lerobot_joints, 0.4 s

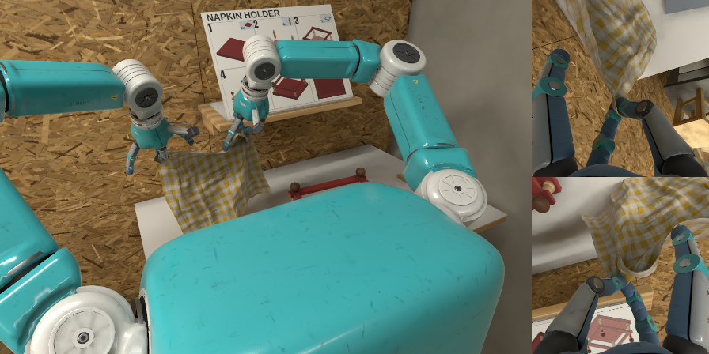R joints 119 50 -75 102 93 -88 49, 484 -92 306, 50 2 -86, 75 49 45, 0, tips 0 0 121, 75 0 122, 0 8 123, -77 0 121. L joints 137 58 -104 109 -75 62 -94, 483 120 288, 50 -11 -86, -85 -24 -47, 0, tips 0 1 122, 75 0 122, 0 -5 127, -75 0 122. Torso joints 380. Base. Camera -248 178 603, 80 -35 -49, -42 -91 -4
{"right_j1.pos": 118.8, "right_j2.pos": 50.0, "right_j3.pos": -75.3, "right_j4.pos": 101.6, "right_j5.pos": 93.3, "right_j6.pos": -88.1, "right_j7.pos": 48.6, "right_grip.pos": 0, "right_thumb_x.pos": 0.0, "right_thumb_y.pos": 0.1, "right_thumb_z.pos": 120.8, "right_index_x.pos": 75.3, "right_index_y.pos": 0.0, "right_index_z.pos": 122.1, "right_middle_x.pos": 0.0, "right_middle_y.pos": 7.6, "right_middle_z.pos": 123.0, "right_ring_x.pos": -77.2, "right_ring_y.pos": 0.0, "right_ring_z.pos": 121.5, "left_j1.pos": 136.8, "left_j2.pos": 58.3, "left_j3.pos": -104.4, "left_j4.pos": 108.6, "left_j5.pos": -74.6, "left_j6.pos": 62.1, "left_j7.pos": -93.5, "left_grip.pos": 0, "left_thumb_x.pos": 0.0, "left_thumb_y.pos": 0.9, "left_thumb_z.pos": 122.1, "left_index_x.pos": 75.0, "left_index_y.pos": 0.0, "left_index_z.pos": 122.0, "left_middle_x.pos": 0.0, "left_middle_y.pos": -4.6, "left_middle_z.pos": 127.3, "left_ring_x.pos": -75.5, "left_ring_y.pos": 0.0, "left_ring_z.pos": 121.7, "t1.pos": 380.0, "forward.pos": 0.0, "left.pos": 0.0, "turn_left.pos": 0.0}

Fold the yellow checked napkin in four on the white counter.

{"right_j1.pos": 117.9, "right_j2.pos": 50.3, "right_j3.pos": -75.3, "right_j4.pos": 102.5, "right_j5.pos": 93.0, "right_j6.pos": -88.0, "right_j7.pos": 42.8, "right_grip.pos": 0, "right_thumb_x.pos": 0.0, "right_thumb_y.pos": 32.2, "right_thumb_z.pos": 86.0, "right_index_x.pos": 75.2, "right_index_y.pos": 0.0, "right_index_z.pos": 122.2, "right_middle_x.pos": 0.0, "right_middle_y.pos": -36.4, "right_middle_z.pos": 64.8, "right_ring_x.pos": -77.5, "right_ring_y.pos": 0.0, "right_ring_z.pos": 121.5, "left_j1.pos": 137.4, "left_j2.pos": 57.1, "left_j3.pos": -103.1, "left_j4.pos": 103.8, "left_j5.pos": -70.3, "left_j6.pos": 68.1, "left_j7.pos": -106.2, "left_grip.pos": 0, "left_thumb_x.pos": 0.0, "left_thumb_y.pos": -33.2, "left_thumb_z.pos": 84.8, "left_index_x.pos": 76.0, "left_index_y.pos": 0.0, "left_index_z.pos": 121.8, "left_middle_x.pos": 0.0, "left_middle_y.pos": 49.5, "left_middle_z.pos": 54.2, "left_ring_x.pos": -75.6, "left_ring_y.pos": 0.0, "left_ring_z.pos": 121.6, "t1.pos": 379.5, "forward.pos": 0.1, "left.pos": 0.0, "turn_left.pos": 0.0}
